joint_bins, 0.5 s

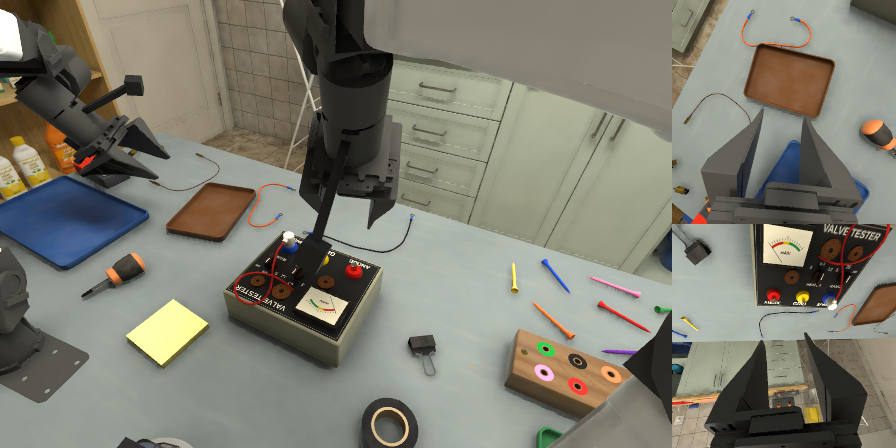R joints 48 -3 96 62 104 31, 290 -75 175, 45 13 -88, -25 97 2, 49. L joints -26 0 117 55 58 78, 372 308 116, 34 -43 -84, -94 -26 -24, 48. Camera -30 -184 441, 72 28 -63, 38 -93 2

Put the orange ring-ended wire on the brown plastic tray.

124 119 132 133 127 124 165 192 164 71 120 194 45 126
